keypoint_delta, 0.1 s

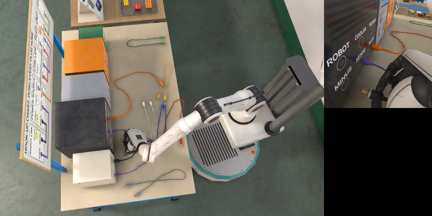R -183 1651 437, -46 89 -5, -13 0 99, 4, tips 25 47 155, 26 82 157, 9 64 89, -15 61 80, -31 59 72. Base. Camera 1683, 2 93 38, 100 -3 0

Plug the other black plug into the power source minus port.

R501500500498499504499499495t502517493i503483491m500499501r500500500l501500500 B500500500
